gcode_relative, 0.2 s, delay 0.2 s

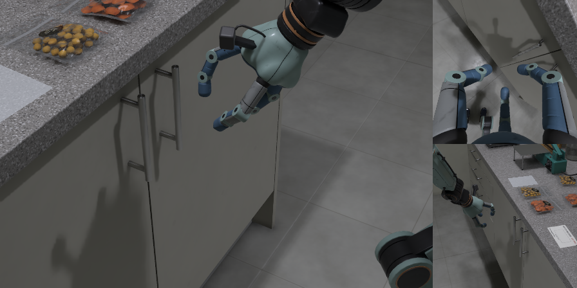R 506 -47 859, 56 -21 -80, -32 -95 2, 51, tips 0 -34 146, 29 17 146, -29 17 146. Camera 711 709 1424, -19 -75 -63, -97 25 -1

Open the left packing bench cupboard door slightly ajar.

G91 G1 X8.3 Y-9.7 Z-16.9 A-3.0 B-4.7 C-5.8 S51.1
